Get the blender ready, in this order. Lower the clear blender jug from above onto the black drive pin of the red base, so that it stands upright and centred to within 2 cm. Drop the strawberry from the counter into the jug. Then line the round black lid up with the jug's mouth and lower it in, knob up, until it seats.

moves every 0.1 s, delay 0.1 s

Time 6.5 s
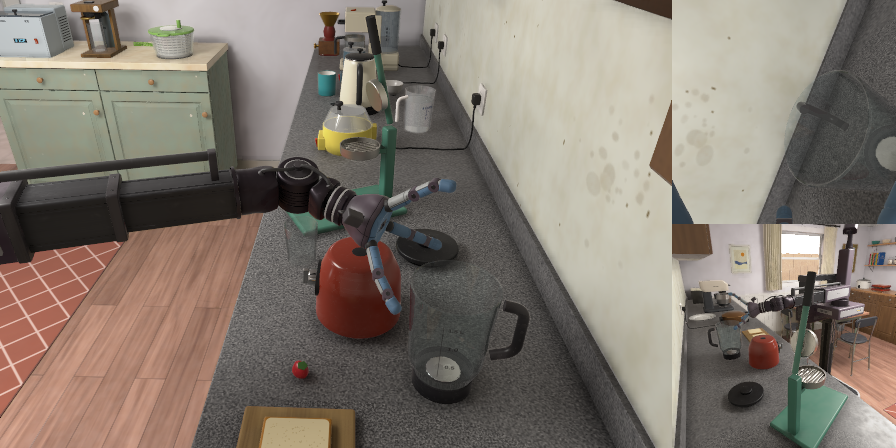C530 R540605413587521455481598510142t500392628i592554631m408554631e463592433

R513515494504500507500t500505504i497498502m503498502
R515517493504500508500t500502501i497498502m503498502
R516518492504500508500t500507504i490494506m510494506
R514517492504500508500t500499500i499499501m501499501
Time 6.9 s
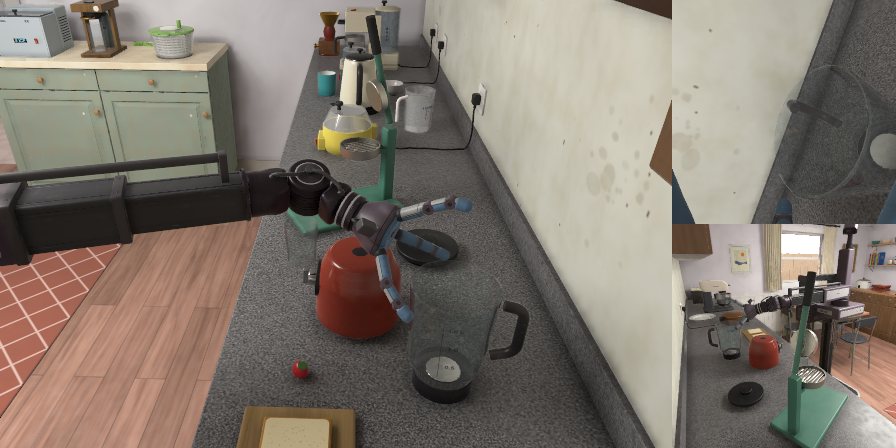C530 R544610411585529456474596514142t500398632i587550634m413550634e467592432

R512515494504500507500t500503503i495497504m505497504
R509512496503500506500t500499500i505503497m495503497
R507509497
R504506498501500503500
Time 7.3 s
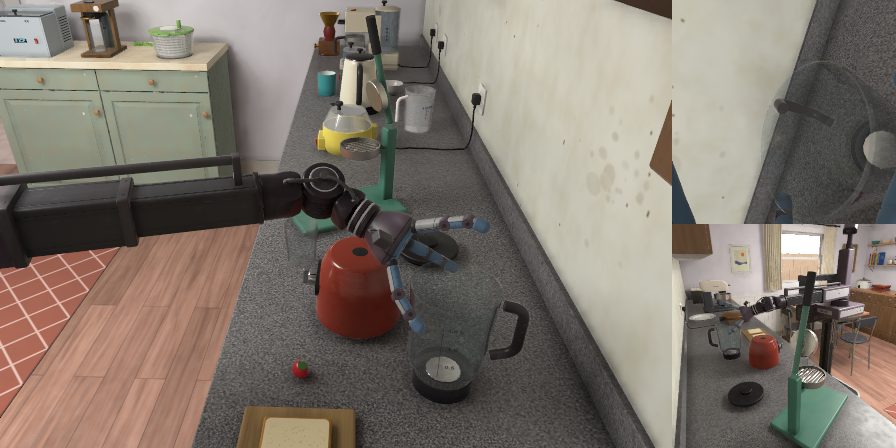C530 R548615409582537457467593517142t500400634i586550636m414550636e473592429

hold
hold
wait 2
R502500499t500505504i496497503m504497503
R503500499t500510508i491495507m509495507
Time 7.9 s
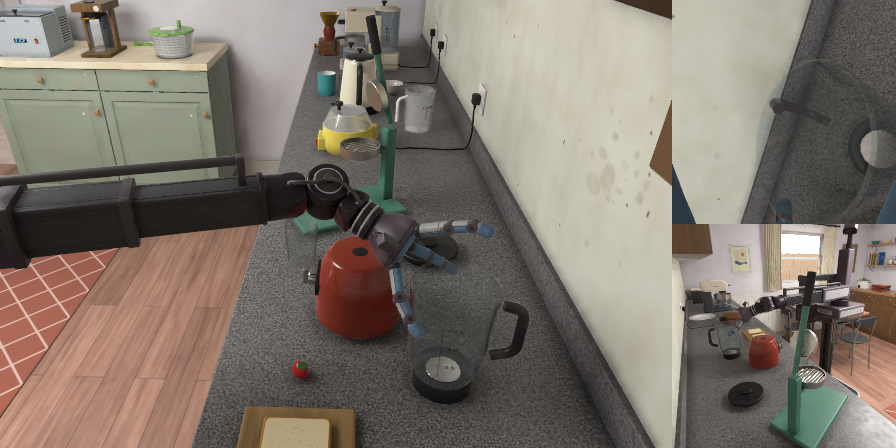C530 R549616408582539457465592518142t500399634i587551634m413551634e474592429

Rt500511509i490494508m510494508
Rt500511507i490494508m510494508
Rt500511506i490494507m510494507
Rt500510504i490494505m510494505
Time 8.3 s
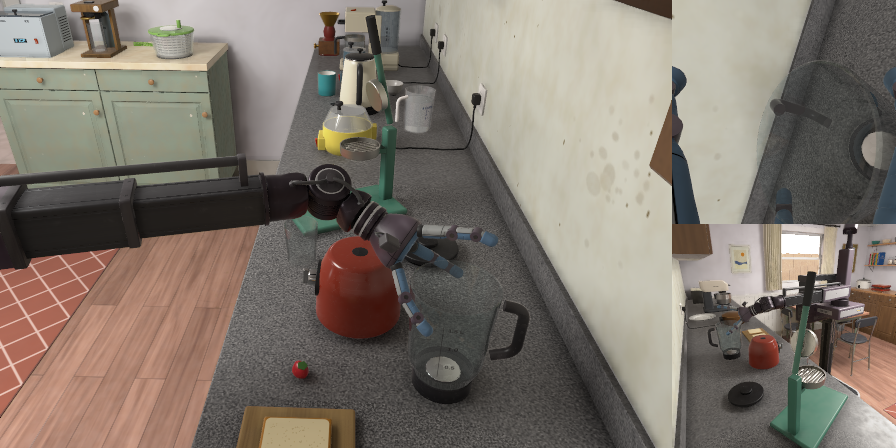C530 R550616408582539457465592518142t500412644i577544643m423544643e475592428

Rt500507502i489494503m501500500
Rt500505501i500501500m498501499
Rt500504500
Rt500505500
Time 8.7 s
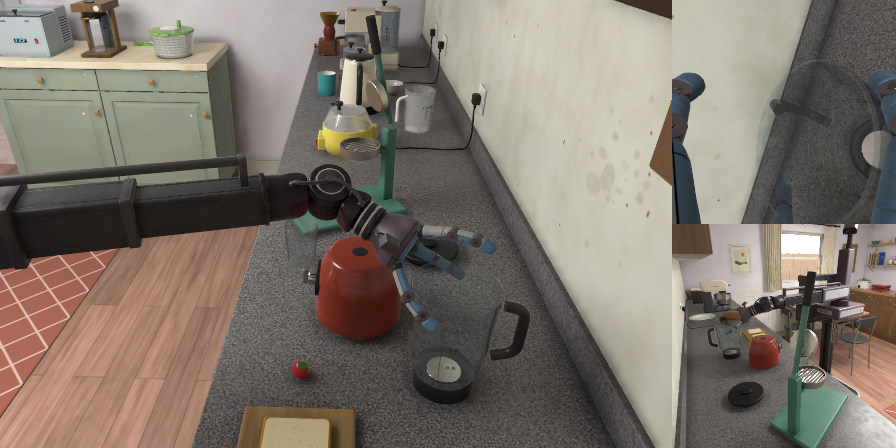C530 R550616408582539457465592518142t500422647i571541645m424543644e475592428

Rt500507499i502501499
Rt500507500i499499500m503499501
Rt500504503i488493505m513493506
Rt500514504i471483508m529484509
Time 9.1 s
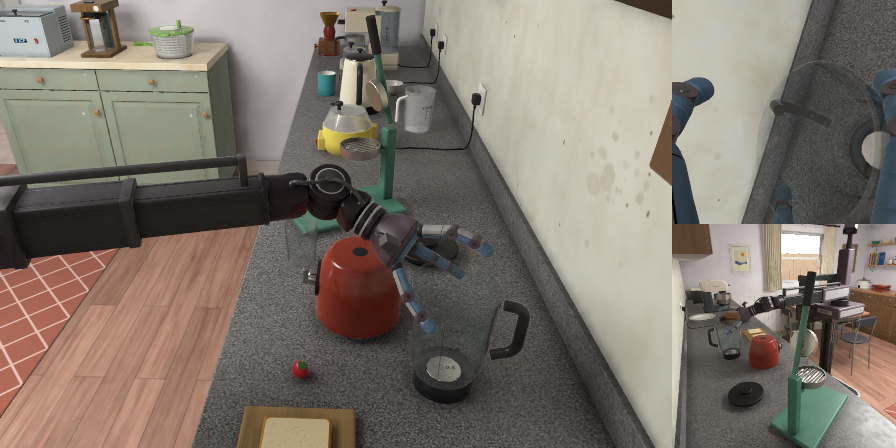C530 R550616408582539457465592518142t500429647i574543645m424544643e475592428

R500500499t500527503i455474506m545474507
Rt500528500i452474503m548474504
Rt500519499i452477502
Rt500508500m548480503
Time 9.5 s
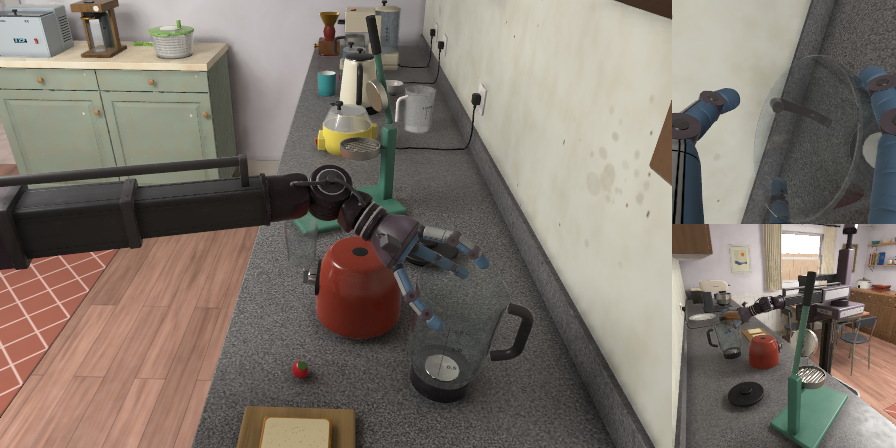C530 R550616408582539457465592518116t500457650i570530648m428532647e475592428

Rt500502501
hold
hold
Rt500500499i452485501
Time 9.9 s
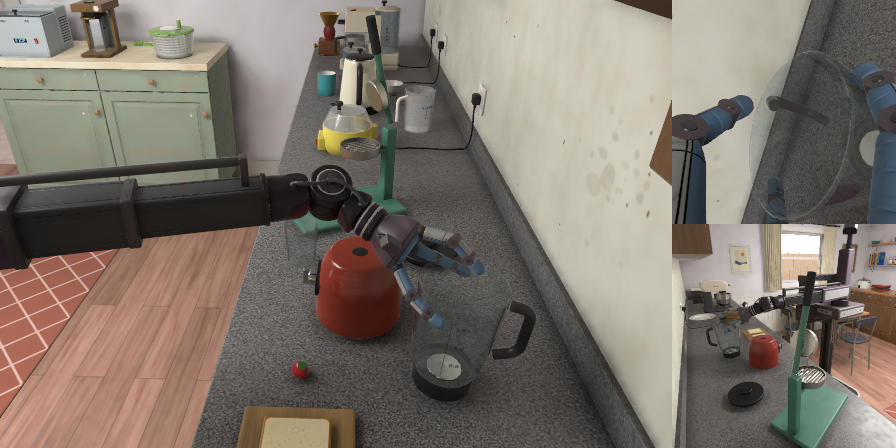C530 R550616408582539457465592518112t500461651i570527648m428530647e475592428

Rt500476497i478496497m526496498
Rt500477496i479498496m525498497
Rt500477497i481501497m524500498
Rt500489498i478499500m525497500
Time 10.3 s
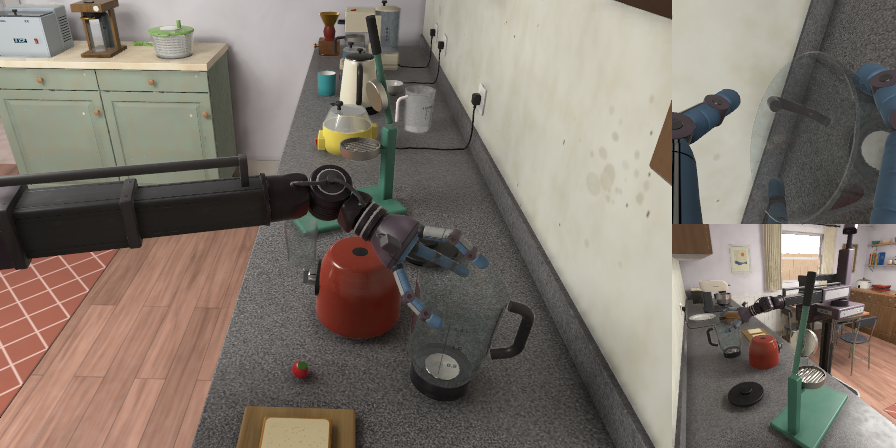C530 R550616408582539457465592518125t500444649i571530644m429533644e475592428

Ri475496502m527494502
Ri471495503m530494503
Ri468494504m532492504
Ri465493505m534491504
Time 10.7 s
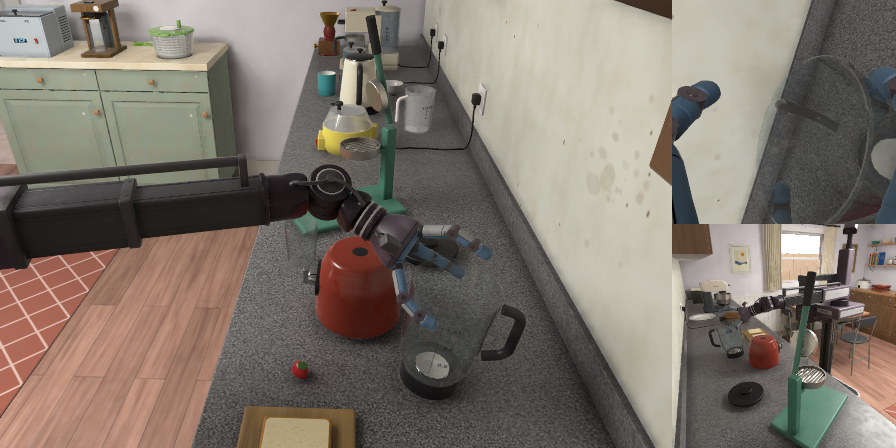C530 R550616408582539457465592518136t500433647i573536640m430538641e475592428

Ri462492505m537490505
Ri459492505m540488505
Ri456491505m542487505
Ri454490504m545486504
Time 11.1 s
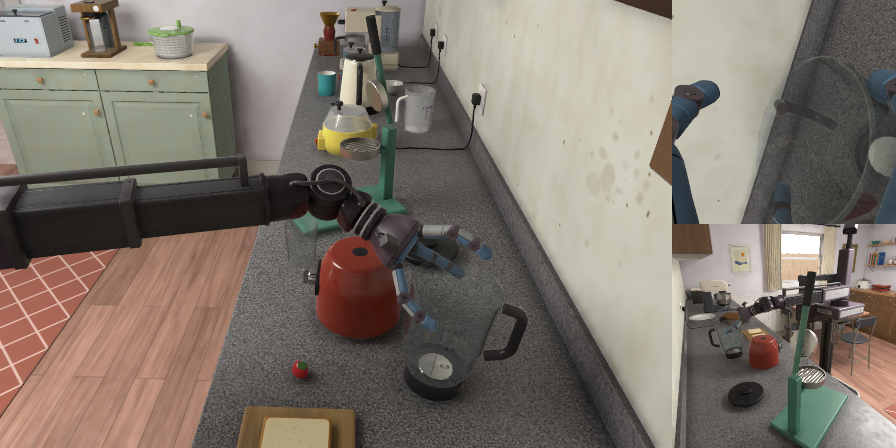C530 R550616408582539457465592518136t500433647i572537641m430538642e475592428

Ri451489504m547486503
Ri449489503m550485502
Ri446488502m552485501
Ri444487500m554484500
Ri443488500m555485500
Ri443488499m556485500
Ri442489499m556486500
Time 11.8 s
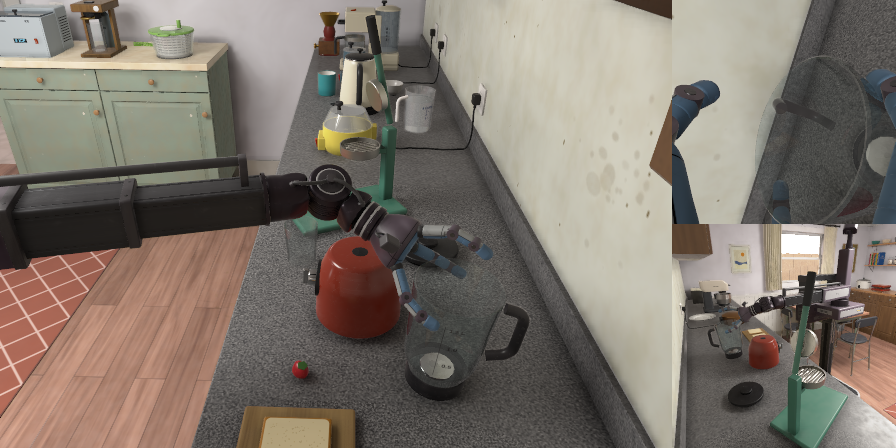C530 R550616408582539457465592518135t500433647i570537644m429537643e475592428

hold
Ri442490499m557487500
Ri441490498m557487499
Ri441491498m557488499
Rm558488499
Ri441491498m558489499
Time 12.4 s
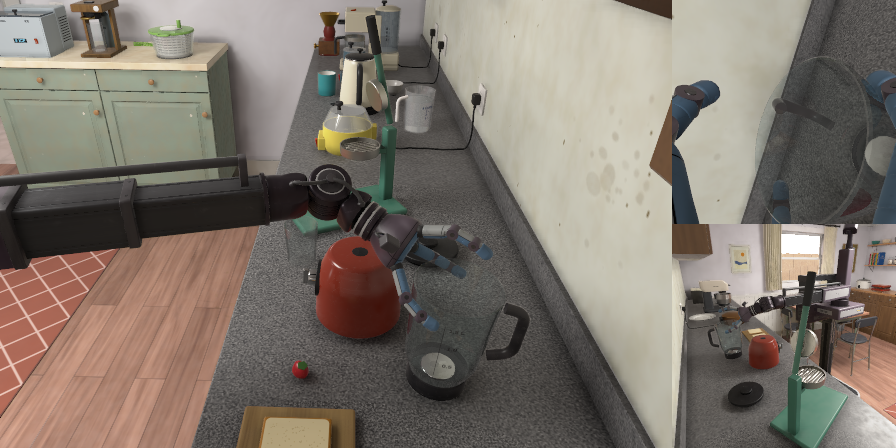C530 R550616408582539457465592518135t500433647i570538644m429537643e475592428

Rm559489499
Ri441491498m559490499
Ri440491498
Ri440491498m560491498
Ri440491498
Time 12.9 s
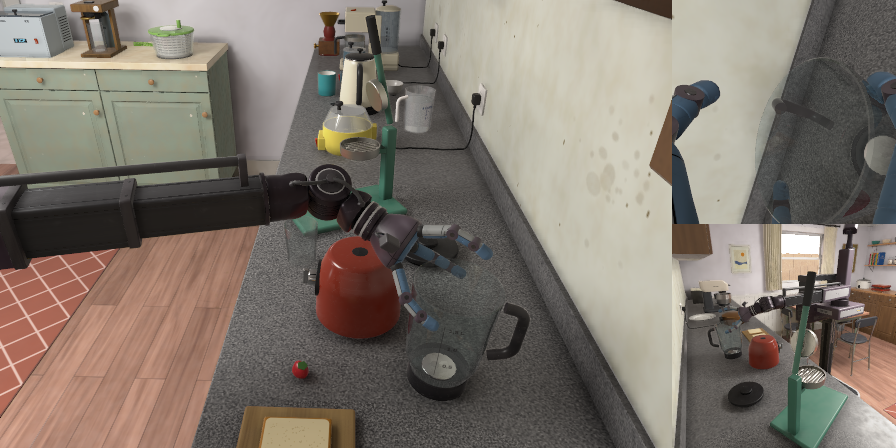C530 R550616408582539457465592518136t500433647i570539644m429537643e475592428

Ri440491498m561492498
Ri440491498m561492498
Rm561492498
Rm561492498
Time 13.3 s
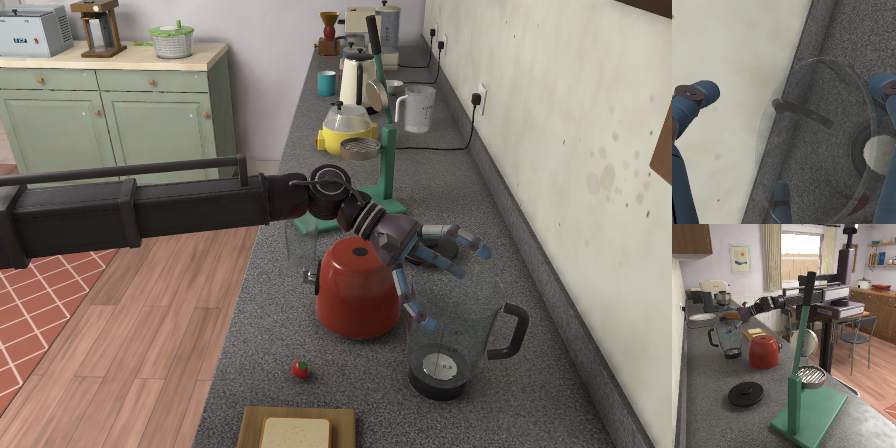C530 R550616408582539457465592518136t500433647i570540643m429538643e475592428

R500497500m561493498
R500491500i439491498e500492500
R500483500e500484500
R499475500m561490498e499477500
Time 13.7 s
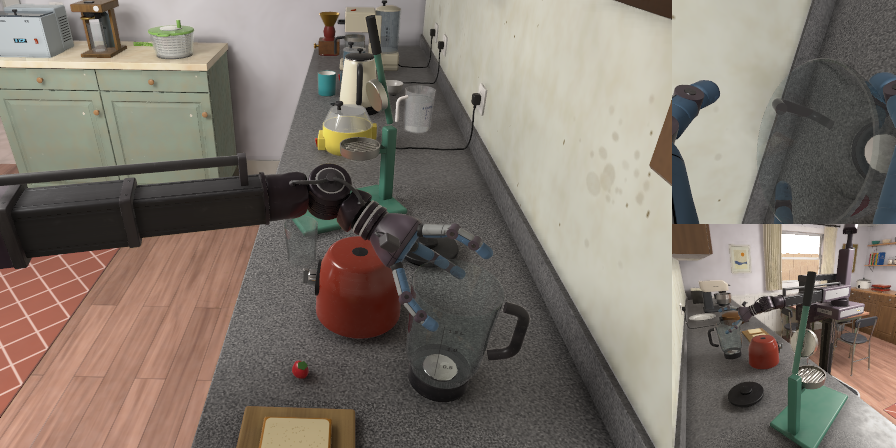C530 R550615408582539457466592518138t500433647i570541643m429541643e475591428

R498467500i439489498e498472501
R498462500e498470501
R499462500i440487498m561486498e498469501
R499462500i440486498m560486498e499469501
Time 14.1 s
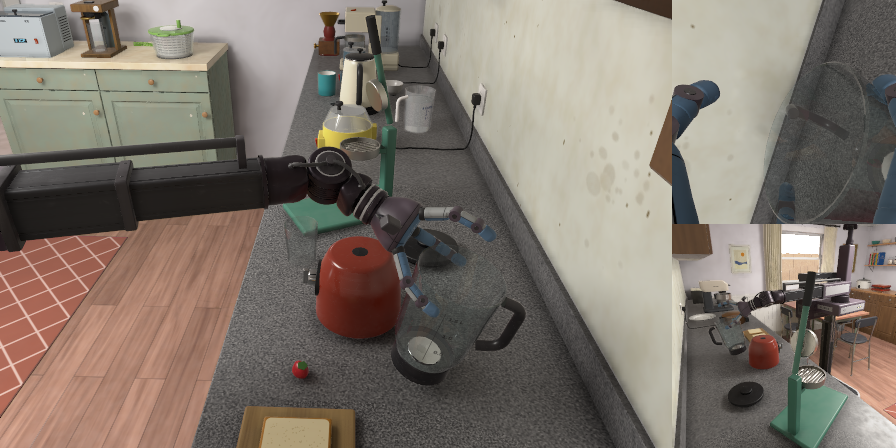C530 R550606408582538457466593517140t500433647i570543643m430545643e475581428

R499465501m560485499e500469501
R499465501e500469501
R499465500i440485499m559484499e500469500
R499465500i441485499e500469500
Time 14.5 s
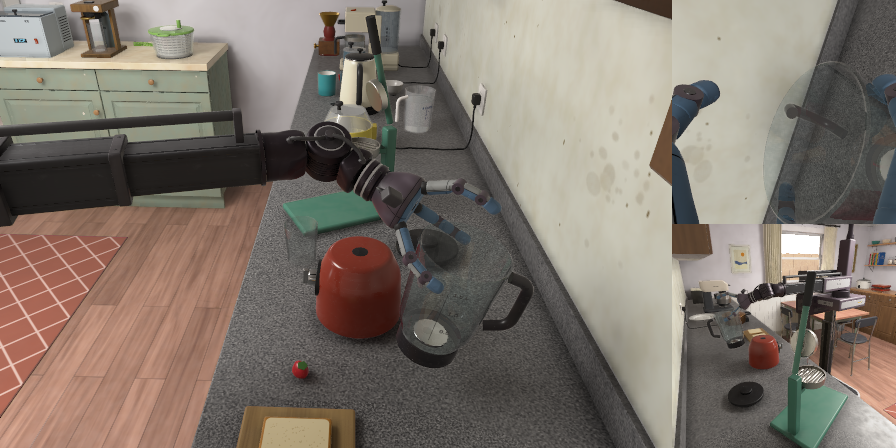C530 R550596408582537457467593517139t500433647i570543643m430544643e474573429

R499465500m559483499e500469500
R499466500i441484499m558482499e500469500
R499467500e500469500
R499470500e501469500
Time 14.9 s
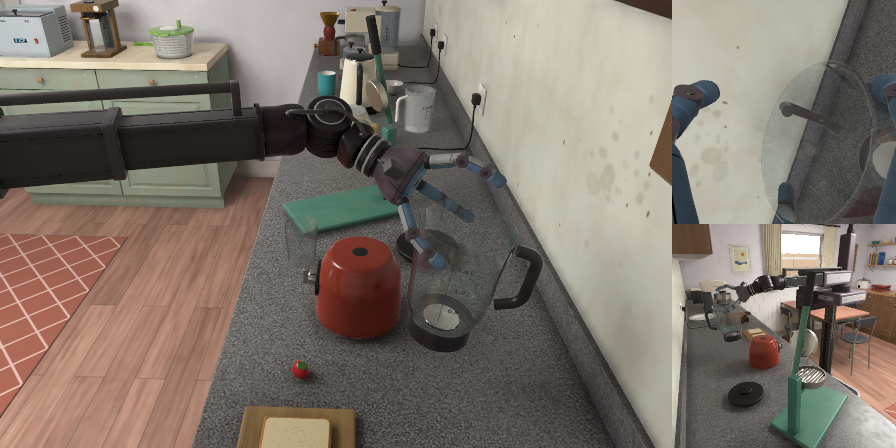C530 R550586408582537457467593517139t500433647i570543643m429544643e474563428

R499476500i442483499m558482499e501473500
R499484500e501482500
hold
Rm557482499
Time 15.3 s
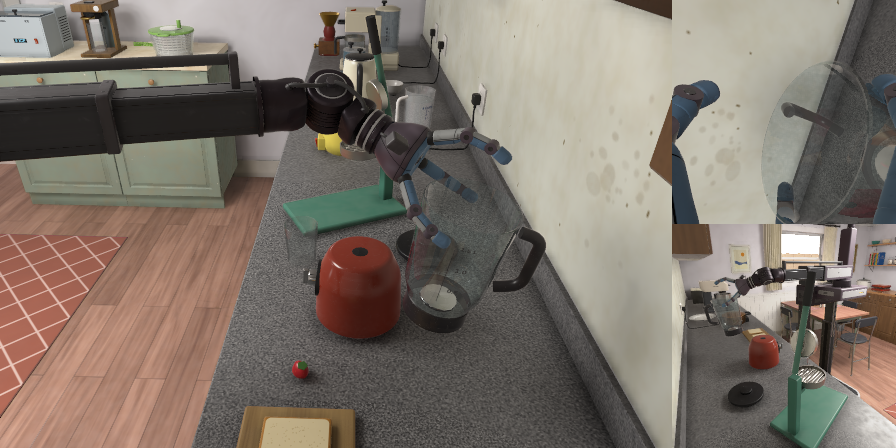C530 R550578408582538457466592517139t500433647i570543643m429543643e475555428

Ri443483499
Ri443482499
Rm557482499
hold
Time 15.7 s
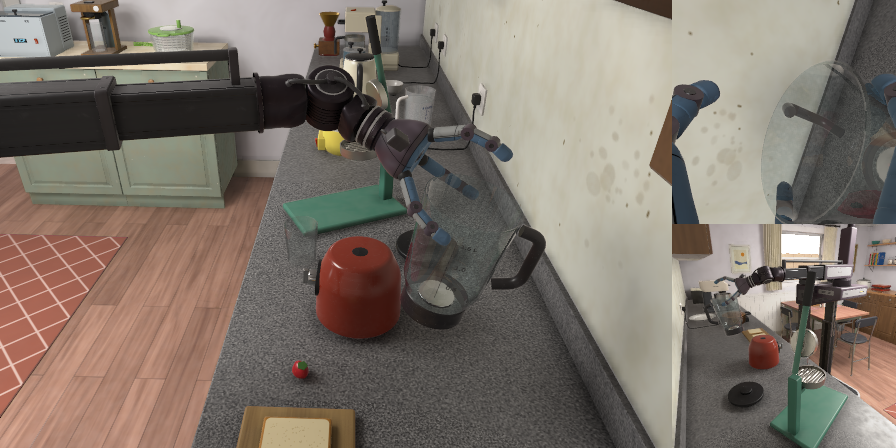C530 R550578408582539457466592518138t500433647i570542643m429542643e475554428

hold
Ri443483499
hold
hold
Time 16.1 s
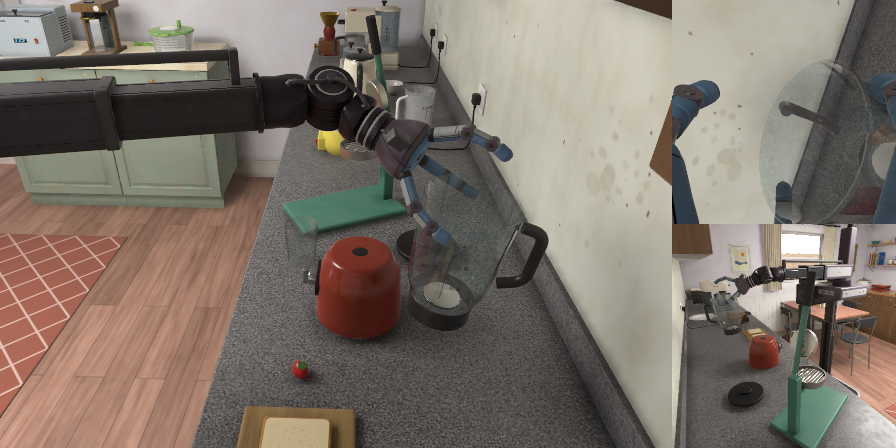C530 R550578408582539457466592518138t500433647i570541643m429541643e475554428

hold
Ri444482499
hold
hold
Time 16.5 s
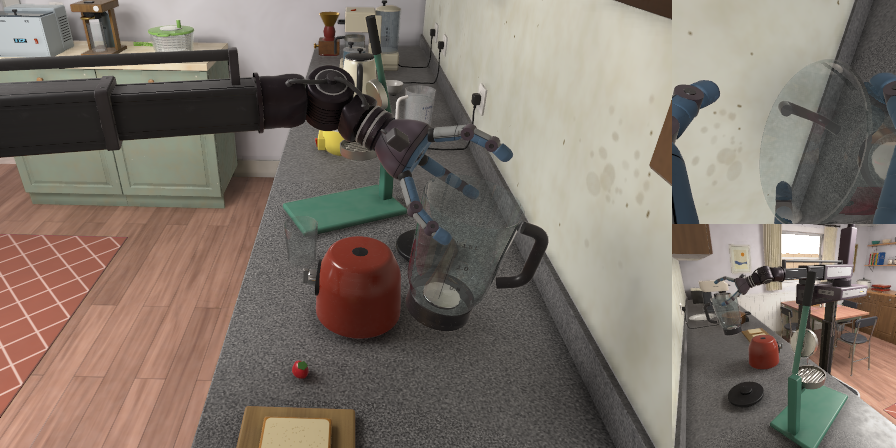C530 R550578408582539457466592518137t500433647i570541643m429541643e475554428

hold
Ri443484499
hold
hold
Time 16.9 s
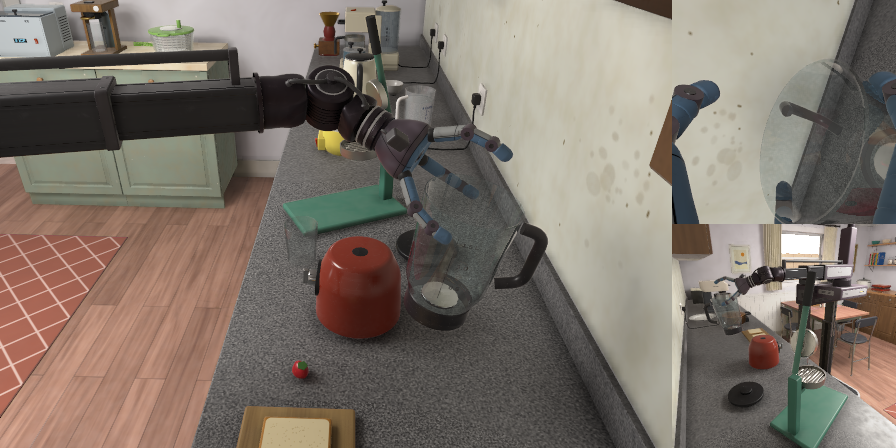C530 R550578408582539457466592518137t500433647i570540643m429541643e475554428

hold
hold
hold
Ri443485499
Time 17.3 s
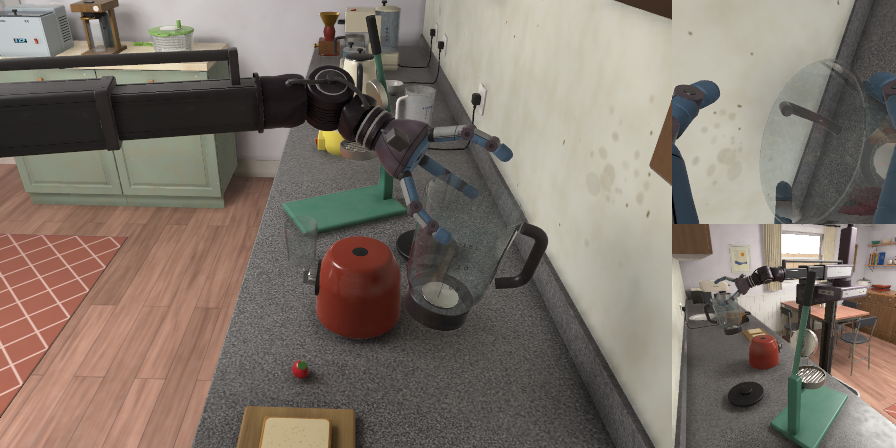C530 R550578408582539457466592518137t500433647i570540643m429541643e475554428

hold
hold
hold
hold
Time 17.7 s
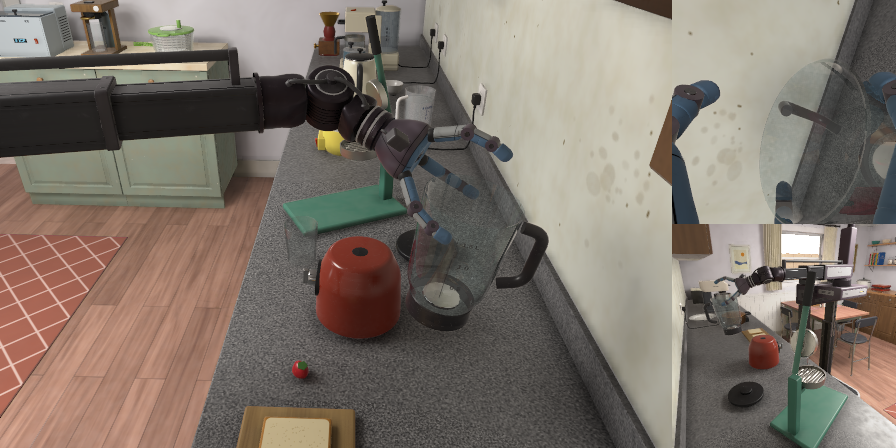C530 R550578408582539457466592518137t500433647i570540643m429541643e475554428

hold
hold
hold
Ri442485499
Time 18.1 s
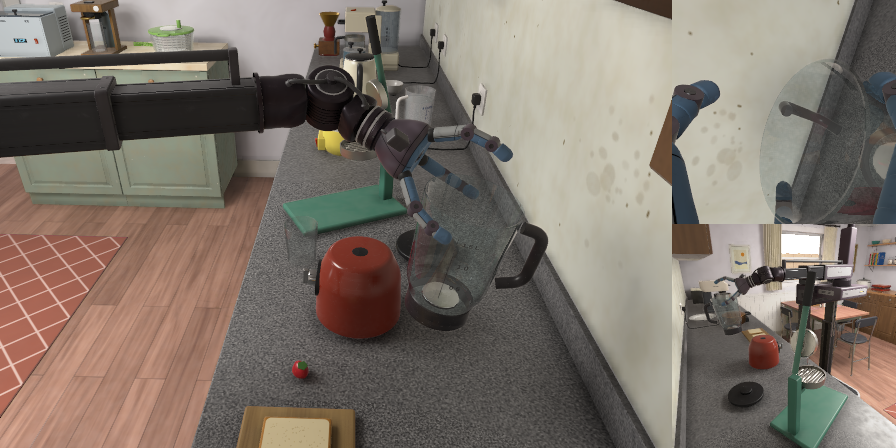C530 R550578408582539457466592518137t500433647i570540643m429541643e475554428

hold
hold
hold
Ri442486499
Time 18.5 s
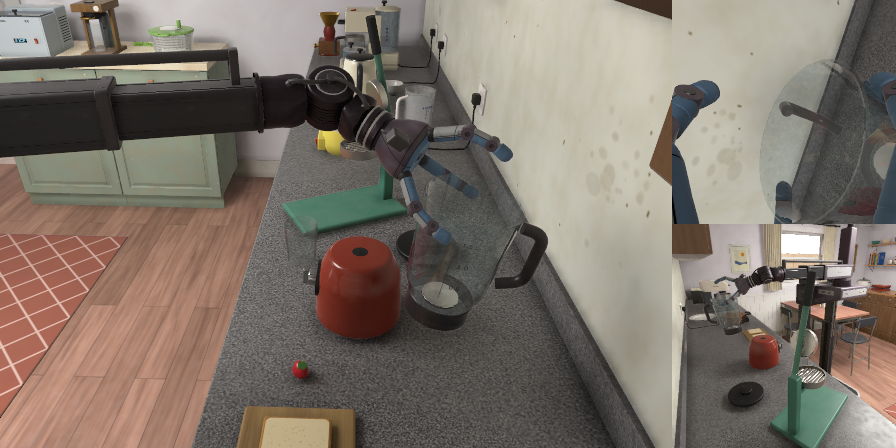C530 R550578408582539457466592518137t500433647i570540643m429541643e475554428

hold
hold
hold
hold
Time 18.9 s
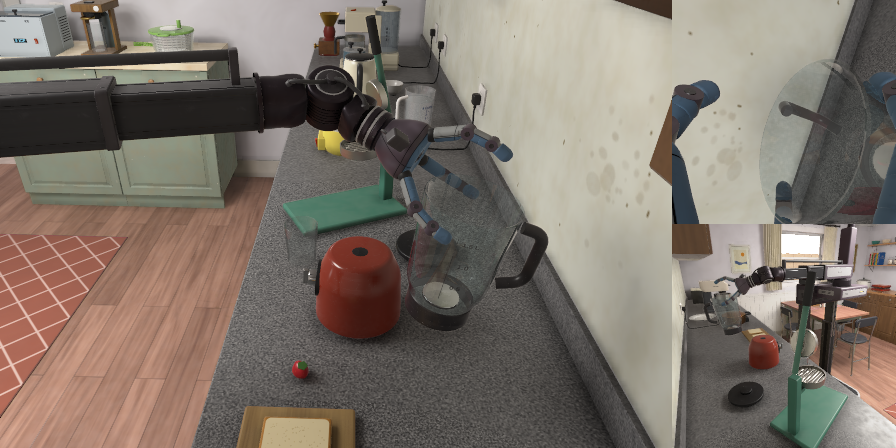C530 R550578408582539457466592518137t500433647i570540643m429541643e475554428

hold
hold
hold
hold
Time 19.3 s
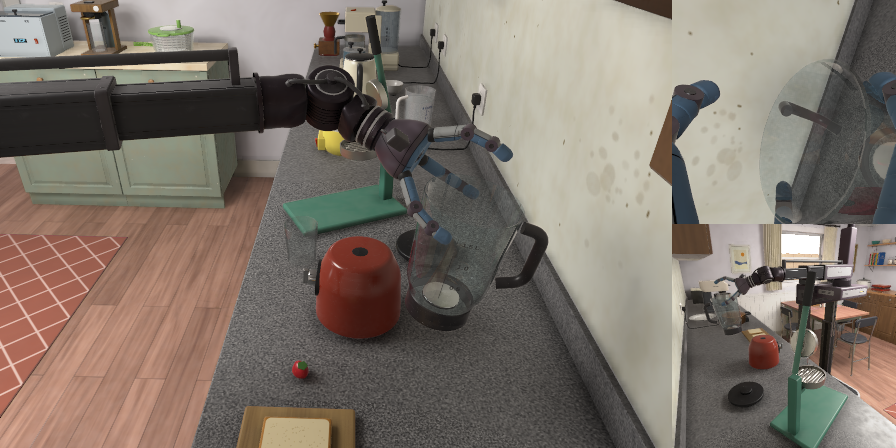C530 R550578408582539457466592518137t500433647i570540643m429541643e475554428

hold
hold
hold
hold
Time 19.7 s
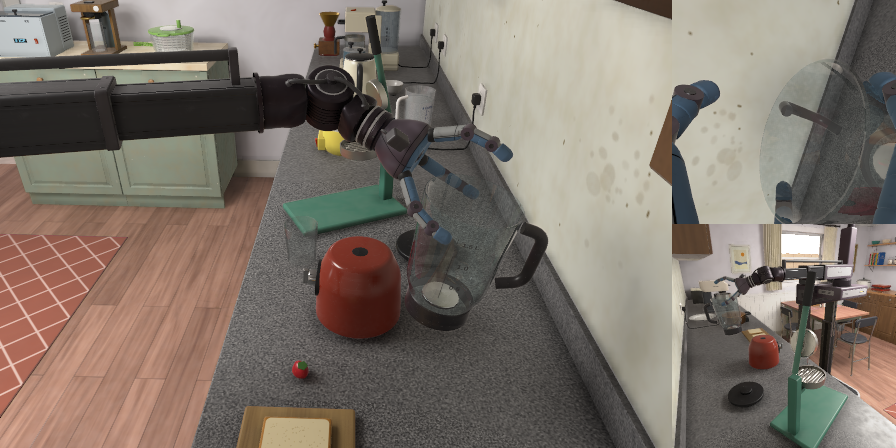C530 R550578408582539457466592518137t500433647i570540643m429541643e475554428

Ri442487499
hold
hold
hold
hold
